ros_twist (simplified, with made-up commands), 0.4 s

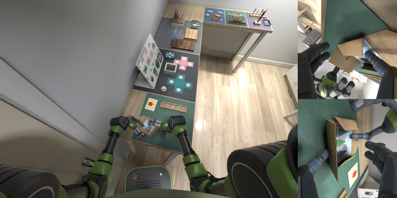R 430 -73 53, 33 72 -62, 26 56 79, 73, tips 0 -46 146, 12 44 147, -12 44 147. L 415 8 35, -26 -64 -72, 93 3 -37, 73, tips 0 46 145, 12 -44 147, -12 -44 147. Base. Camera 98 -6 956, 53 -4 -85, -8 -100 0

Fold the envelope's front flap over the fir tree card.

right_twist: {linear: {x: 0.014, y: 0.022, z: -0.003}, angular: {x: 0.00, y: 0.00, z: 0.00}}
right_gripper: {position: 0.073}
right_thumb: {thumb_x: 0.000, thumb_y: 0.003, thumb_z: 0.000}
right_index: {index_x: 0.000, index_y: 0.000, index_z: 0.000}
right_middle: {middle_x: 0.000, middle_y: 0.000, middle_z: 0.000}
left_twist: {linear: {x: 0.000, y: 0.000, z: 0.000}, angular: {x: 0.00, y: 0.00, z: 0.00}}
left_gripper: {position: 0.082}
left_thumb: {thumb_x: 0.000, thumb_y: 0.000, thumb_z: 0.000}
left_index: {index_x: 0.000, index_y: 0.000, index_z: 0.000}
left_middle: {middle_x: 0.000, middle_y: 0.000, middle_z: 0.000}
cmd_vel: {linear: {x: 0.000, y: 0.000}, angular: {z: 0.000}}
